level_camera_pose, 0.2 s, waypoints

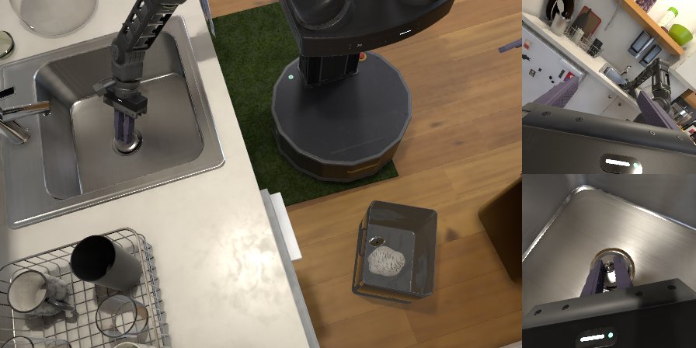R -466 1073 563, -29 82 -49, -87 0 50, 19. L 446 754 643, -93 7 -37, -36 -43 83, 110. Camera 1846, -6 92 38, 100 7 0
R383768391471582451413500550019 L611688411407507463464457583110

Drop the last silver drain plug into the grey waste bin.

R384761390472582451413500549000 L611688411407507463464458583110
